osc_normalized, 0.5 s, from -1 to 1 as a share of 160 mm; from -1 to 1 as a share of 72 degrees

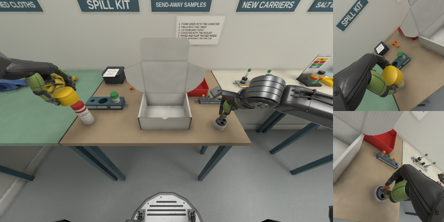R 430 -236 896, 0 0 -100, 99 -17 0, 2, tips 16 34 124, 16 57 125, 7 44 64, -10 42 57, -21 41 52. L 398 335 1029, 10 -2 -99, -98 16 -11, 50, tips 18 -14 124, 24 -80 125, 6 -78 125, -10 -43 56, -22 -42 51. Base. Head 0 46. Camera 101 0 1258, 69 0 -72, 0 -100 0

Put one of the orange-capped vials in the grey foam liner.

[0.000, -0.001, -0.096, 0.000, 0.000, 0.000, 0.99, 0.000, 0.000, 0.000, 0.000, 0.000, 0.000, 0.000, 0.000, 0.000, 0.000, 0.000, 0.000, 0.000, 0.000, 0.000, 0.000, 0.000, 0.000, 0.000, 0.000, 0.000, 0.27, -0.014, 0.002, 0.000, 0.000, 0.000, 0.000, 0.001, -0.007, 0.002, 0.000, 0.000, 0.000, 0.000, 0.000, 0.000, 0.000, 0.000, 0.000, 0.000, 0.000]
